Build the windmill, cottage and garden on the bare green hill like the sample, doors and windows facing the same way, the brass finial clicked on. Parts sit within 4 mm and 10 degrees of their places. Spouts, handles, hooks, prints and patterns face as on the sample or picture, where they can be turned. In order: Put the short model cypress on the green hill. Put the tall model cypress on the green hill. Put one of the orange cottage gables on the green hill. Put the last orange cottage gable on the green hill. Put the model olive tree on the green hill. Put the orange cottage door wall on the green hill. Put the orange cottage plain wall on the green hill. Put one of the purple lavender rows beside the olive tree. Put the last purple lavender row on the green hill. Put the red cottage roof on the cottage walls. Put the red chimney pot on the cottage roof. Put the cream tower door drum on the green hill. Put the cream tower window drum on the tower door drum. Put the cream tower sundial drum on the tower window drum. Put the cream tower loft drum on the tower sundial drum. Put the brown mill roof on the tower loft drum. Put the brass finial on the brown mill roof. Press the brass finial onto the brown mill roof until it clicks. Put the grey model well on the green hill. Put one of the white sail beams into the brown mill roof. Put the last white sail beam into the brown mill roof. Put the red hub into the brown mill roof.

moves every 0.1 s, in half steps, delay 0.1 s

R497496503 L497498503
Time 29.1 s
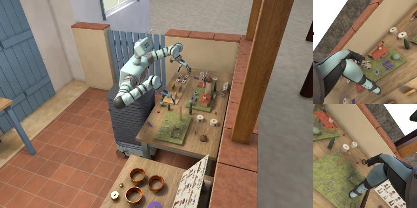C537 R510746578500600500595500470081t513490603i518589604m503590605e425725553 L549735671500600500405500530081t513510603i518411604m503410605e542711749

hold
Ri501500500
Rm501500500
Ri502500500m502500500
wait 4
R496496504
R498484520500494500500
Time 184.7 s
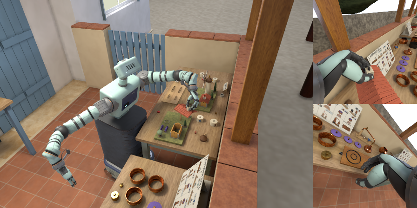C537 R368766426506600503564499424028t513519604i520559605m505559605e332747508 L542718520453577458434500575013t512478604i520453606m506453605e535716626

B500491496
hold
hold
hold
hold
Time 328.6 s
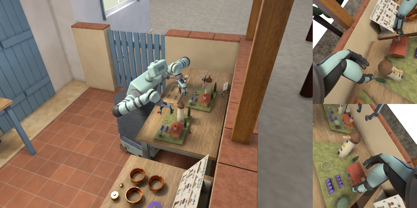C537 R507757559497600501599503510063t513501605i520578605m505576605e421745556 L540740599500600500441500581024t513479604i520443606m505443605e554716686

R549522499499506501500i500496500 L534512597500516500500
R549524499500508500500t500503500i500496500m500495500 L535516596501516501500
R548524500500508500500i500495500 L534518594501518501500
R545524500499506501500t500505500m500495500 L534520594503518500500
R545524500499506501500t500508500i500495500m500496500 L535520596503516500500
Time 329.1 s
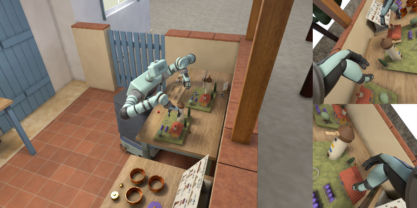C537 R522764558495600501600505504051t513506605i520570605m505569605e434748552 L550744625500600499455501589024t513479604i520443606m505443605e569722712

R547526502499506501500t500505500i500495500m500495500 L535520596501516501500
R548526500499508501500i500495500 L534522594501518501500
R547526499499508501500t500504500i500495500m500495500 L535522593503518500500
R544526499499506501500i500495500 L535522593503516500500
R544528499499506501500t500505500i500495500m500495500 L534522594501516501500
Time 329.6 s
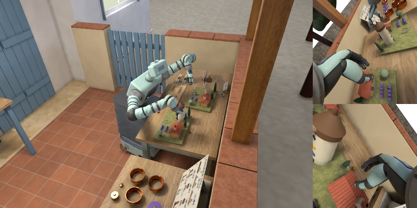C537 R535772557493600501600507497038t513512605i520563605m505562605e446752551 L561750650500600499470501596024t513479604i520443606m505443605e573734739

R547534499499508501500t500505500i500496500 L532522590501516501500
R548538500499508501500t500506500i500497500m500497500 L529520582501512501500
R549550499499508501500t500503500m500499500 L522514562503508500500
R547560499499508501500t500508498i500495499m500496499 L515508543
R531556498500506500500t500503500i500499500m500499500e530524505 L507504522
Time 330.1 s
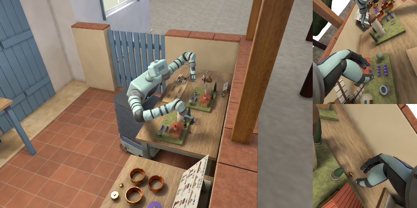C537 R549784556490599501599510490026t513519605i520557605m505557605e459757552 L570756673500600499483501598024t513479604i520443606m505443605e564741763

R514542499
R503520500
Rt500499500m500501500
hold
hold
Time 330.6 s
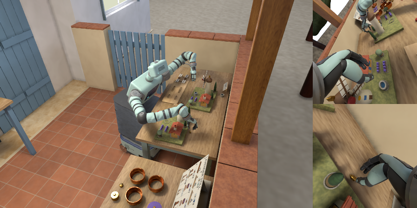C537 R554794556490599502599510487021t513522605i520556605m505556605e463761553 L571757675500600500483500599024t513479604i520443606m505443605e562742766

hold
hold
hold
L497496497
hold
hold
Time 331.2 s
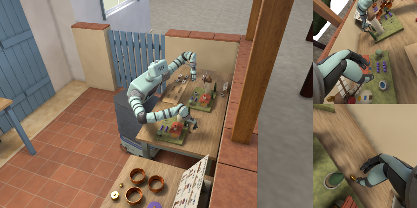C537 R554794556490599502599510487022t513522605i520556605m505557605e463761553 L571757675500600500483500598024t513479604i520443606m505443605e563742765

hold
R496514502
R494530500
R494534500
R494532500t500501500
R494526500
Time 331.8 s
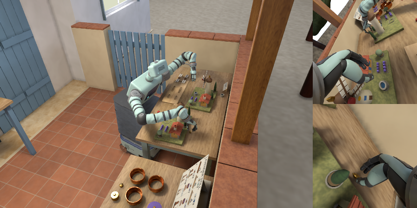C537 R553799556490599502599510487022t513522605i520556605m505557605e462764552 L571757675500600500483500598024t513479604i520443606m505443605e563742765

R496516502
R496508502
hold
Rt500499500
R499498501t500503500i500497500m500497500
Rt500505500i500495500m500495500
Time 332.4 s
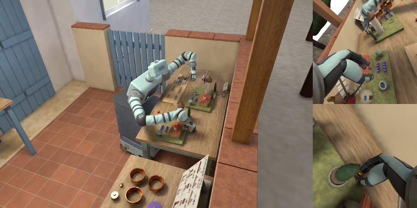C537 R553804556490599502599510487020t513524605i520556605m505557605e461766552 L571757675500600500483500598024t513479604i520443606m505443605e563742765

Ri500495500m500495500
Rt500505500i500494500m500495500
Rt500505500i500494500m500495500
Rt500501499i500498499m500499499
Rt501506498i499498499m500498499
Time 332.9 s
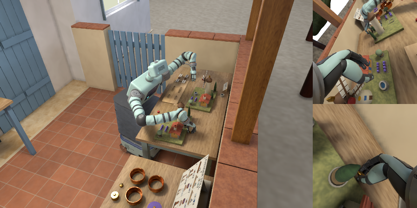C537 R553804556490599502599510487011t513528605i520550606m505551606e461766552 L571757675500600500483500598024t513479604i520443606m505443605e563742765

Rt501510496i499496498m500497498
R497496500t501512496i499495498m500496498
R497486500
R499472501i499494498m499495498
R499462501
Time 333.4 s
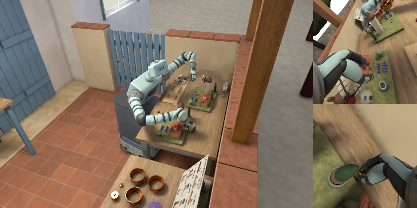C537 R553802556490599502599510487009t513529604i520551605m506551605e461766552 L571757675500600500483500598024t513479604i520443606m505443605e563742765

R497462500t501507498i499496499m500497499
R499474501i499496499
R499490501
hold
hold
R503474497507502498500
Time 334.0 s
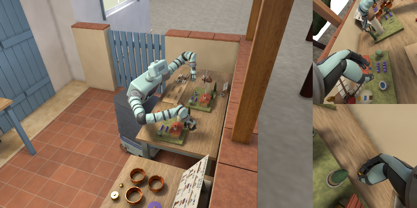C537 R553797556490599502599510487009t513530604i520551605m506550605e461763552 L571757675500600500483500598024t513479604i520443606m505443605e563742765

R508450494517504493500
R515438492528508487500
R519432493536510484500
R520430496540510482500
R516428503543512479500
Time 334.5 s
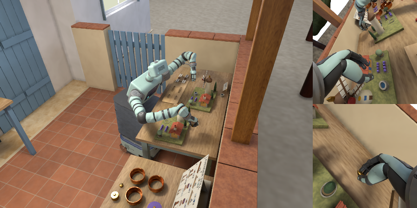C537 R557784555499598522599505484009t513530604i520551605m506550605e463760553 L571757675500600500483500598024t513479604i520443606m505443605e563742765

R506428514543512479500
R496432520541512481500t500508498i499494498m499497499
R486434528543512479500t500509497
R478438534543512479500t501510497m500496498
R471444536544510480500i499494498
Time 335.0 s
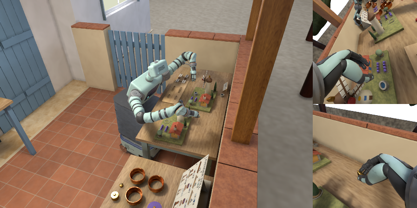C537 R559765560521579557596494472008t513530604i520550605m505550605e459760552 L571757675500600500483500598024t513479604i520443606m505443605e563742765

R465450539544510480500e446510489
R460456545544512480500
R456462546544510480500
R452468548543510479500
R448476550541510481500
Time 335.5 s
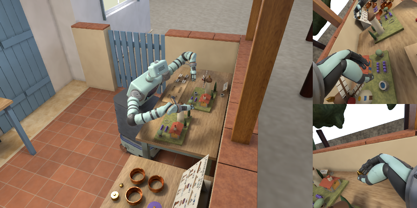C537 R550751572541544580590491458008t513530604i520550605m506550604e442762550 L571757675500600500483500598024t513479604i520443606m505443605e563742765

R445488550541510481500
R448500547539508484500
R458512538526506489500 L499498501
R472520526512502495500
R485514514504500498500
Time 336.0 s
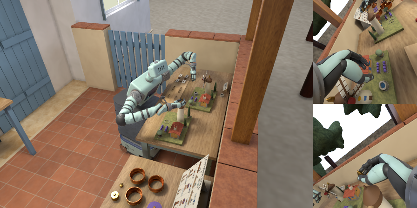C537 R537748585554507584584493447008t513530604i520550605m506550604e422762552 L571757675500600500483500598024t513479604i520443606m505443605e563742765

R495504506
hold
R499498501
hold
hold
R497498500499500504500
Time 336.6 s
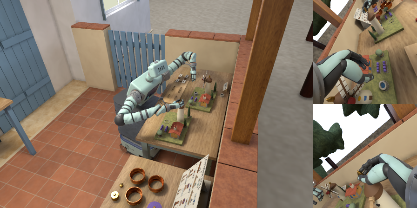C537 R536750587554505584584493446008t513530604i520550605m506550604e421763552 L571757675500600500483500598024t513479604i520443606m505443605e563742765

R496498499498500509500
R496500499496500507500
R497502500
R497504500
R497506500
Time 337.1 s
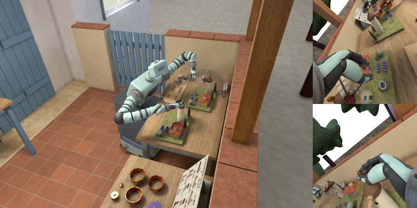C537 R536751587554509584584496447008t513530604i520550605m506550604e420761553 L571757675500600500483500598024t513479604i520443606m505443605e563742765

R497506503
R497504503
hold
hold
hold
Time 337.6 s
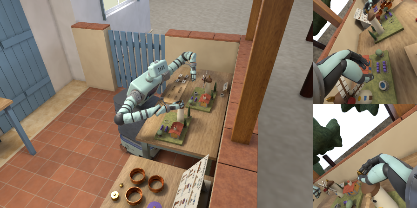C537 R535753587554509584584496447008t513530604i520550605m506550604e420762552 L571757675500600500483500598024t513479604i520443606m505443605e563742765

R497502500497500500500
R497504500
R497502500497500500500
hold
hold
Rt500507498i499495499m499498500
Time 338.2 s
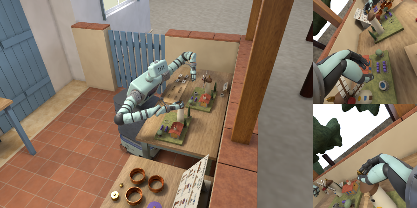C537 R535754587554511584584495447008t513530604i520550605m506549604e420762552 L571757675500600500483500598024t513479604i520443606m505443605e563742765

Rt500502500i500498500m500499500
Rt500499500i500501500m500501500
Rt500499500
Rt500498499i500502499m500502499
Rt500498500i500503500m500503500
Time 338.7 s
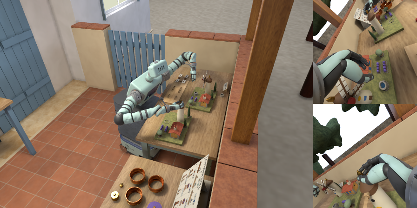C537 R535754586554511584584495447011t513528605i520552606m506551605e420762552 L571757675500600500483500598024t513479604i520443606m505443605e563742765

Rt500496500i500504500m500504500
Rt500496500
Rm500502500
Rt500498500m500502501
hold
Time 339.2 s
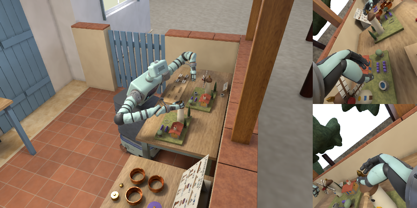C537 R535754587554511584584495447019t513524604i520556605m506555605e420762552 L571757675500600500483500598024t513479604i520443606m505443605e563742765

hold
R489496488
R480492474t500499500
R474482463490496496500e492536500
R471470458478492494500t500497500i500502500m500503500e500550497
R478462470468490493500e515532495
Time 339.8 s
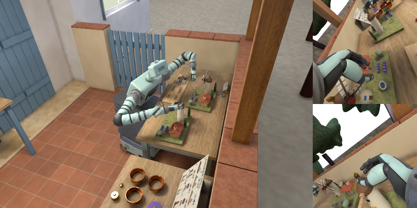C537 R532752581553513584585493448021t513523604i520556605m506556605e417766553 L571757675500600500483500598024t513479604i520443606m505443605e563742765

R492458488460488491500i500503500
R499454501458486490500t500496500i500504500m500503500
R502456507460486491500t500498500i500503500
R503458511460488491500t500495500i500505500m500505500
R505460512460488491500t500498500i500502500m500502500
